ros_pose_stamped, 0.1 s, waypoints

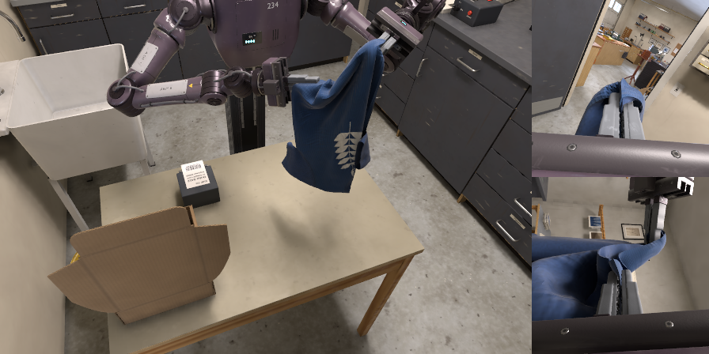R 526 -5 1286, 68 69 25, -29 -6 95, 3. L 593 97 1380, 56 -83 -4, -76 -53 38, 3. Base. Camera 1176 -356 1759, -63 23 -74, 33 94 0
right_pose: {position: {x: 0.5259, y: -0.0050, z: 1.2862}, orientation: {x: 0.183, y: 0.584, z: 0.706, w: 0.357}}
right_gripper: {position: 0.0029}
left_pose: {position: {x: 0.5930, y: 0.0968, z: 1.3796}, orientation: {x: 0.691, y: -0.210, z: 0.536, w: 0.437}}
left_gripper: {position: 0.0026}
base: {forward: 0.0000, left: 0.0000, turn_left: 0.000}

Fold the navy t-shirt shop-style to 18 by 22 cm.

right_pose: {position: {x: 0.5250, y: -0.0101, z: 1.2866}, orientation: {x: 0.202, y: 0.589, z: 0.715, w: 0.317}}
right_gripper: {position: 0.0054}
left_pose: {position: {x: 0.5913, y: 0.0984, z: 1.3752}, orientation: {x: 0.689, y: -0.238, z: 0.542, w: 0.418}}
left_gripper: {position: 0.0000}
base: {forward: -0.0005, left: -0.0007, turn_left: 0.000}
